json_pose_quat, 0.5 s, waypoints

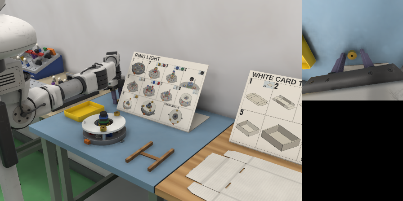R 901 202 15, 1 -9 -100, 99 17 -1, 45. Base. Camera -219 -927 668, 72 58 -38, 62 -78 -2
{"arm": {"position": [0.901, 0.202, 0.015], "rotation": [0.033, 0.645, 0.763, -0.031], "gripper": 0.045}, "base": [0.000, 0.000, 0.000]}

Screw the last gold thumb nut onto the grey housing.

{"arm": {"position": [0.899, 0.201, 0.019], "rotation": [0.033, 0.641, 0.766, -0.031], "gripper": 0.000}}
